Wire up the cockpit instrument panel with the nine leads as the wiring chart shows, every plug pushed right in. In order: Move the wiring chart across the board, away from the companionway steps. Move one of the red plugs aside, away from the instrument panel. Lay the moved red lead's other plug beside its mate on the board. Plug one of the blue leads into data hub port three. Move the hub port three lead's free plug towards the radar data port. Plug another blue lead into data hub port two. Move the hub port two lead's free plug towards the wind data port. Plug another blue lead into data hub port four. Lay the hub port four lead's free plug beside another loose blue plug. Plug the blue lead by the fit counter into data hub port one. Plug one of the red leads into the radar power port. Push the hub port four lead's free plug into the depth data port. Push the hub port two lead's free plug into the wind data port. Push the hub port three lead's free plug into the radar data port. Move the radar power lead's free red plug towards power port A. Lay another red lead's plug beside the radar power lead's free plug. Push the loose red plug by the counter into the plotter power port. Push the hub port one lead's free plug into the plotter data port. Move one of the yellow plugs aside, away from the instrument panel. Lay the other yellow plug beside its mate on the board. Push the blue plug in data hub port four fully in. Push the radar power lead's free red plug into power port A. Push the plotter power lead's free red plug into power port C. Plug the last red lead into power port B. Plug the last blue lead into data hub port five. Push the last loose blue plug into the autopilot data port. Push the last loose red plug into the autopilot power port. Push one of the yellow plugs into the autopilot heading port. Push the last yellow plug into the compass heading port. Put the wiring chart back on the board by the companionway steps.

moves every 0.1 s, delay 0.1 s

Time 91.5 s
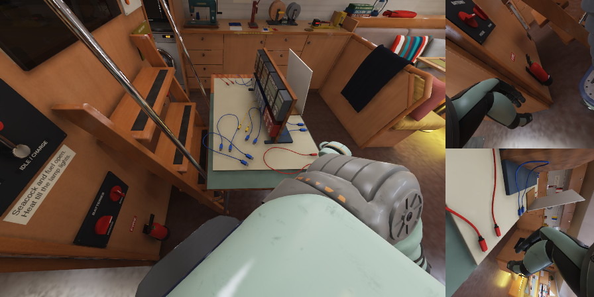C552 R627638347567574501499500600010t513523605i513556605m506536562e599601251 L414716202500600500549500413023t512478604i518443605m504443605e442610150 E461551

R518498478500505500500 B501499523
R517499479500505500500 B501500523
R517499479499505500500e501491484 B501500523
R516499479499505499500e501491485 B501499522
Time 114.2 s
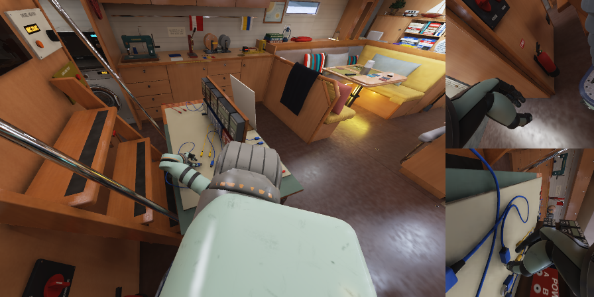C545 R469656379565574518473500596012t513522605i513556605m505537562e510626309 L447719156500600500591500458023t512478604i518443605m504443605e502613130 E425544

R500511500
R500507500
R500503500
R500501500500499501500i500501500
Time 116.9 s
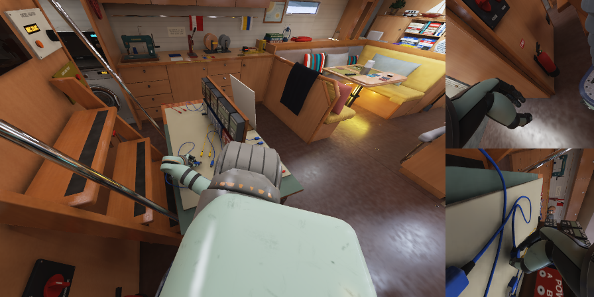C545 R469657379564575519472499596003t512530604i514552606m505537554e510626308 L447719155500600500591500458023t512478604i518443605m504443605e502613130 E425544

R497466513t502511497i502488496
R496469526500498499500t502513496i502486496
R494474536500497499500t502515495i502485495
R492477543500497500500t502513496i502487496
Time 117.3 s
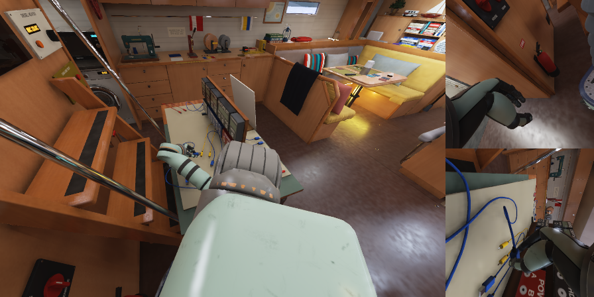C545 R469643385564574519471500596004t512528605i513552606m505538552e507624314 L447719156500600500591500458023t512478604i518443605m504443605e502613130 E425544

R492478546500497500500t502515495i502485495
R492479547500497500500t502516494i503483494e491477538
R492479546501496501500t502518493i503482493
R493479544501496501500
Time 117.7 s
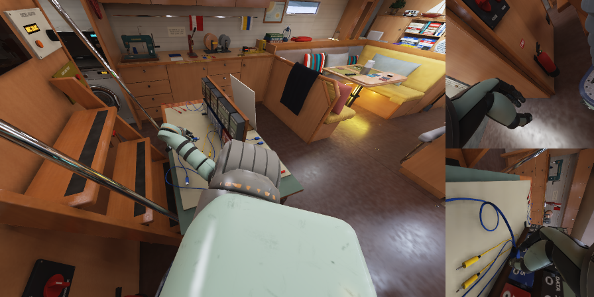C545 R465634405564574521467501595004t512529605i513552606m505538552e501616329 L447719155500600500591500458023t512478604i518443605m504443605e502613130 E425544

R494481540501497501500t502517494
R495486530
R496490520500498500500
R498494509500498500500
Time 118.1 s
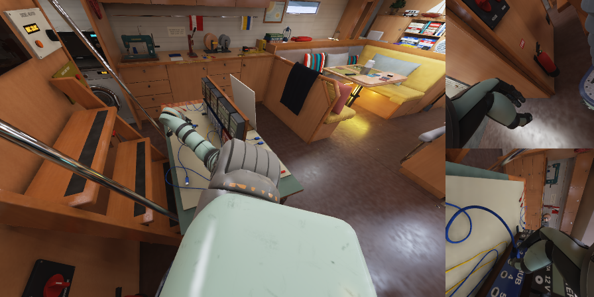C545 R463627421563574524464500593003t512529604i514552606m505538552e497606341 L447719155500600500591500458023t512478604i518443605m504443605e502613130 E425544

R500497502
Rt502512496i501487495
Rt502508498i500491497
hold
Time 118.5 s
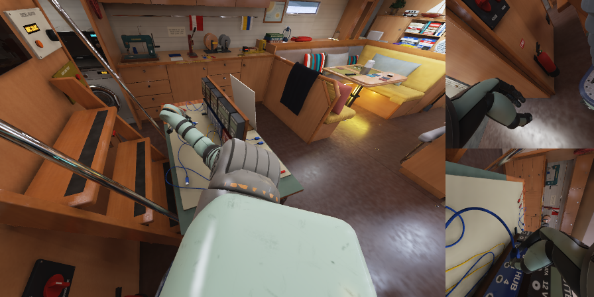C545 R462626425562574525463500593003t512529604i514552606m505538552e496604343 L447719155500600500591500458023t512478604i518443605m504443605e502613130 E425544

Rm500500501
hold
hold
hold
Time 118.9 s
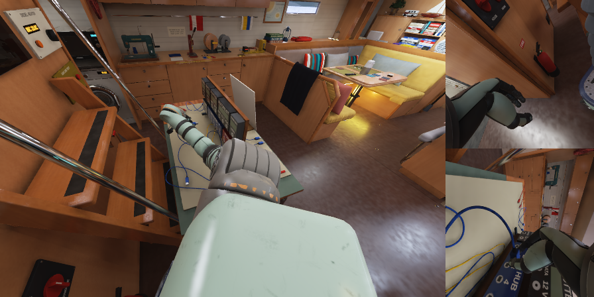C545 R462626425562574525463500593004t513528605i513552606m505538553e496604343 L447719155500600500591500458023t512478604i518443605m504443605e502613130 E425544

R500498499
L500502500
R500498499e501505501 L500505500e500505500
Re501509502 L500506499e501508499
R500498499e499511502 L500508499e501510499
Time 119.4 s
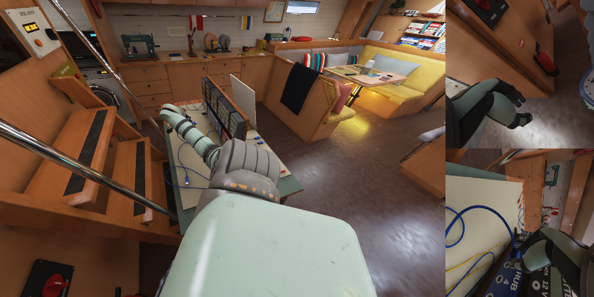C545 R462625424562574525462500593004t513528605i513552606m505538553e497603343 L448719155500600500591500458023t512478604i518443605m504443605e502612130 E425544

Re498511502 L501510500e500511500
Re497513502 L501513500e500514500
Re496516502 L500515499e499516500
Re495517503 L500517499e499517500
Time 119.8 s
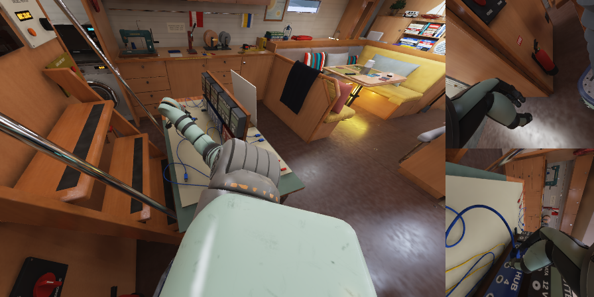C545 R464618424562574525462500593004t513528605i513552606m505538553e498602343 L450719155500600500591500458023t512478604i518443605m504443605e504611129 E425544

Re495517504 L500518499e499518501
Re494518504 L500518500e499519501
R501497499e493518504 L500519500e499519501
Rt501511497e493518504 L501520499e498520501
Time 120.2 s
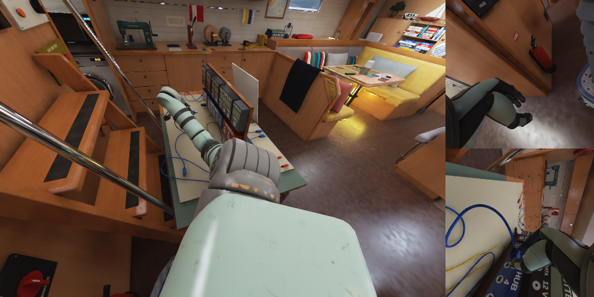C546 R468609423562574525462500593004t513528605i513552606m505538553e500601344 L453718154500600500590500457023t512478604i518443605m504443605e507610129 E425544

Rt501512496i502488496e492517504 L500520499e498520501
Rt501514496i502487496e491517505 L500520500500500500500e498520502
Rt501509497i501491497e491517505 L500520500e498520502
Rt502511497i502489497e491517505 L500519500e499519501
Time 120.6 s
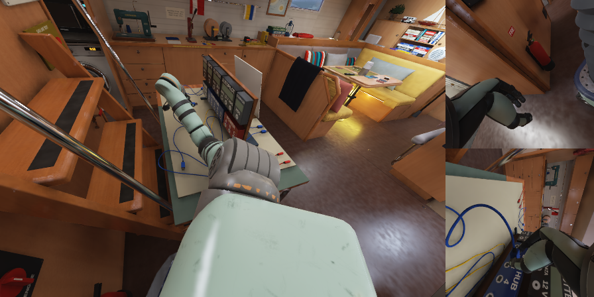C546 R472599422562574525462500593004t512529605i513552606m505538553e501599344 L458718153500600500590500457023t512478604i518443605m504443605e510609128 E425544

Rt502510497i502490497e490517505 L500518500e499518500
Rt502512496i502488496e489516506 L500516500e500517500
R501498500t501510497i501490497e490514505 L500515499e500516500
Rt501509497e492512504 L500513499e499514501
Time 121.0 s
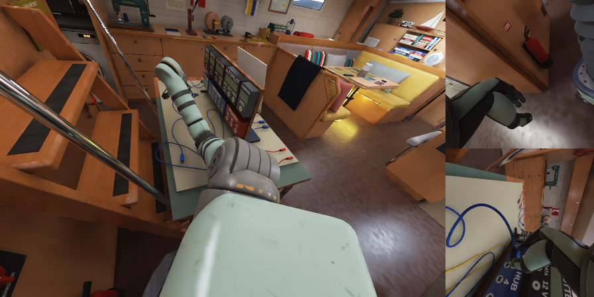C546 R478589420562574525463500593004t513529605i513552606m505538553e502596345 L463716151500600500590500457023t512478604i518443605m504443605e515608127 E425544

R500499499e493510503 L500511500e499512501
Re495508503 L501509500e499510501
R501499499 L500507500e499508501
L500504500e499505501
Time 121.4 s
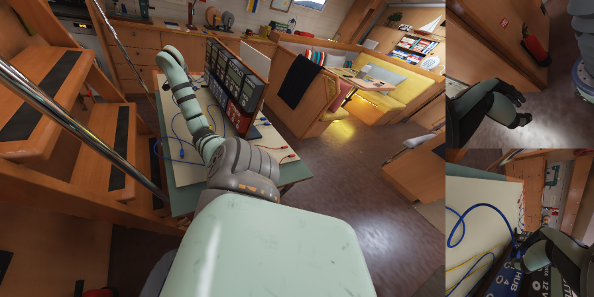C546 R481583420562574525463500593004t513528605i513552606m505538553e502595346 L466715150500600500590500457023t512478604i518443605m504443605e518607126 E425544

L500502500
hold
hold
R501500500
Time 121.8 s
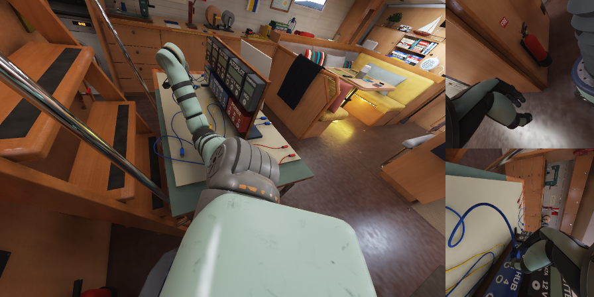C546 R482582419562574525463500593004t513528605i513552606m505538553e502595347 L466715150500600500590500457023t512478604i518443605m504443605e518607126 E425544

R501503505
R502508511
R504515520
R506520528t501510497
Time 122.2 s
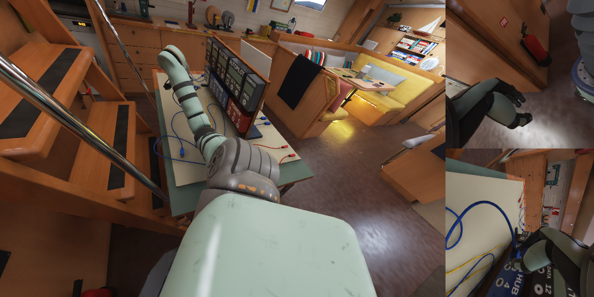C546 R482585423563574525463500593004t513528605i513552606m505538553e503594348 L466715150500600500590500457023t512478604i518443605m504443605e518607126 E425544

R509523531501499501500t501512496i502488496
R513523529502499501500t501514496i502487496
R518519522503498500500t501515495i503485495
R522516515504498500500t501517494i503484494
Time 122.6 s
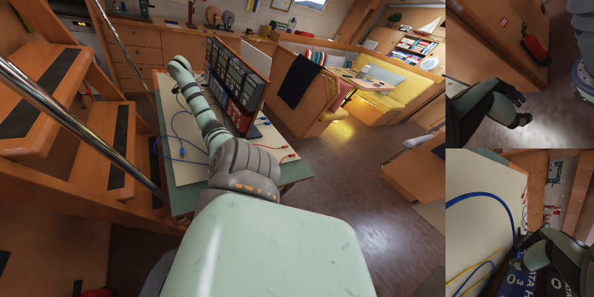C546 R487596436563574525463499593004t513529605i513552606m505538553e510590351 L466715150500600500590500457023t512478604i518443605m504443605e518607126 E425544

R524512510504498500500t502518493i503482493m500500499
R523508507503498500500t501513496i501486496
R519504505502499500500t502508498i501491498
R515501504i501491497
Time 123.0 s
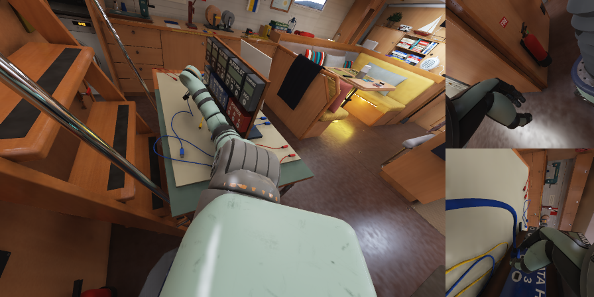C546 R496601441562572530461495592003t512529604i513552606m505538552e519591351 L466715150500600500590500457023t512478604i518443605m504443605e518607126 E425544

R511499503m500500501
R507498502t502509497
hold
hold
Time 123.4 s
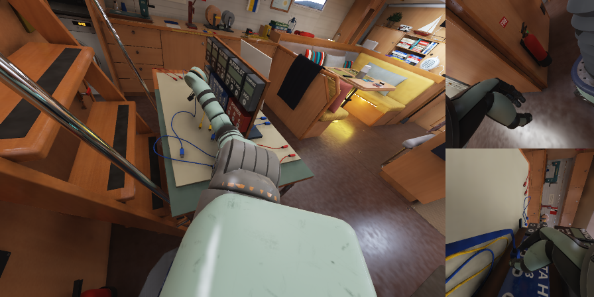C546 R500602443562572531460495592004t512528605i513552606m505538553e523591351 L466715150500600500590500457023t512478604i518443605m504443605e518607126 E425544

hold
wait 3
R501497499
R502497498
hold
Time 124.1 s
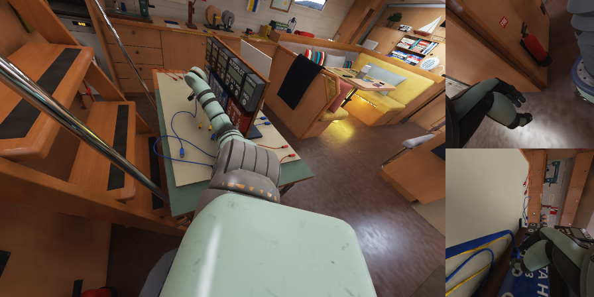C546 R501601443562572531460495592004t512528604i513552606m506538553e523591351 L466715150500600500590500457023t512478604i518443605m504443605e518607126 E425544

hold
hold
R503497500501502499500
R506497501501504498500
R507497502501504498500t501510497
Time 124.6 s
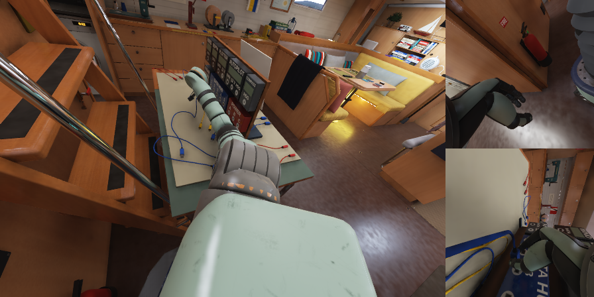C546 R501602443562572530461495592004t512528604i513552606m506538553e523591351 L466715150500600500590500457023t512478604i518443605m504443605e518607126 E425544

R508497502500504498500
R507497502500503499500
R506498501
R506498500
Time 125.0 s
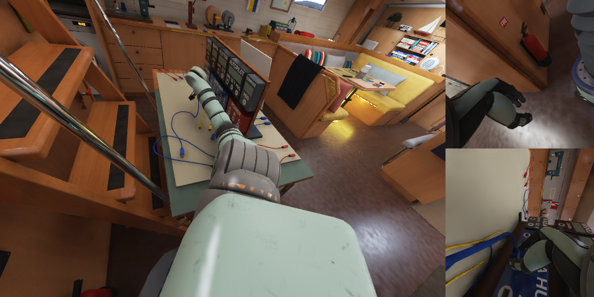C546 R504601444566570527467496594004t512528604i513552606m506538553e522590352 L466715150500600500590500457023t512478604i518443605m504443605e518607126 E425544

R505498500
R504497500t502512497i502489497
Rt501514496i502487496
Rt501515495i502485495
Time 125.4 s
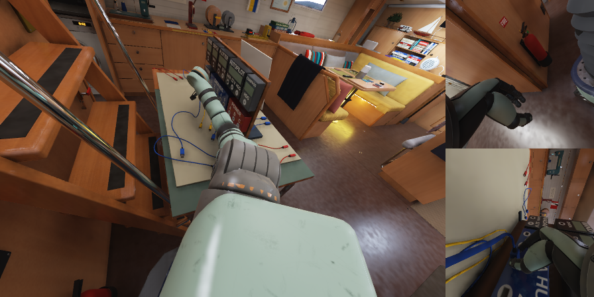C546 R506601444566570527467495594004t513529604i513552606m505538553e523590352 L466715150500600500590500457023t512478604i518443605m504443605e518607126 E425544

Rt501516494i502483494m500500499
Rt502518493i503481493
Rt502519493
Rt502522490i504477490
